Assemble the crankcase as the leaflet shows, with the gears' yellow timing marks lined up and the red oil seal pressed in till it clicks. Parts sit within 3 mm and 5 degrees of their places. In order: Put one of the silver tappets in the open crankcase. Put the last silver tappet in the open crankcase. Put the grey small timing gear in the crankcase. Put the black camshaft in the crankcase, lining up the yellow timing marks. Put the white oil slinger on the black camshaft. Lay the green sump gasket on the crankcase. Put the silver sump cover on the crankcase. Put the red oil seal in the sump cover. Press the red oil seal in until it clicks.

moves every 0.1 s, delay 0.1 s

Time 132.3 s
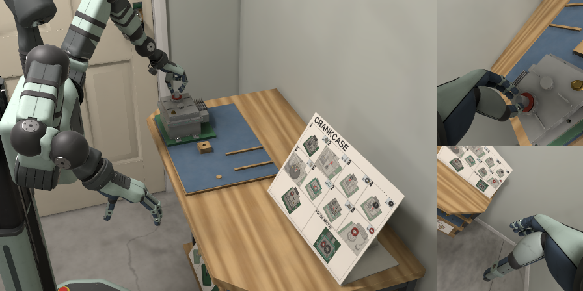C536 R456694462500600500600500506081t513490603i518589604m503590605r489590602e410639514 L462754693500600499405500469017t512477604i519447605m505446605r492466550e415649656

L499475500t500509500i500490500m500491500r500500504e501492479
L500483501t500511500i501488500m500489500r500500504e502496484
L500491501r500500503e502498491
L499497501m500495500r500500502
hold
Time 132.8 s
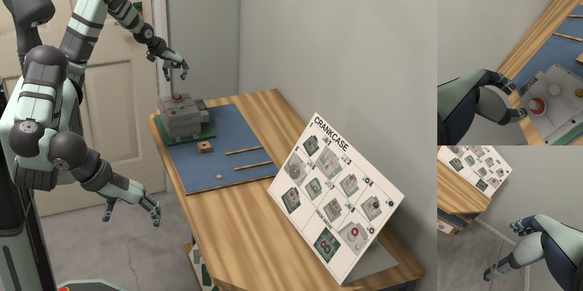C536 R455695462500600500600500506081t513490603i518589604m503590605r489590602e410639514 L462743693501600499405500469040t512487604i520434605m505434605r492466554e415645646

hold
hold
hold
hold
hold
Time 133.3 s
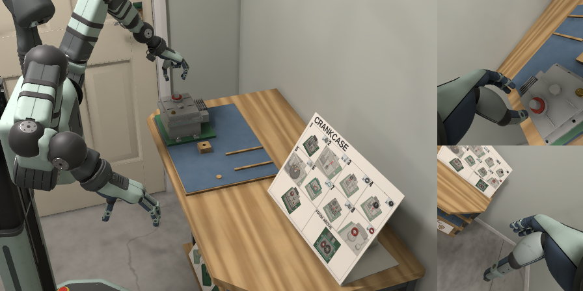C536 R455694462500600500600500506081t513490603i518589604m503590605r489590602e410638514 L462743693501600499405500469044t512489604i520433605m505432605r492466555e415645647

hold
hold
hold
hold
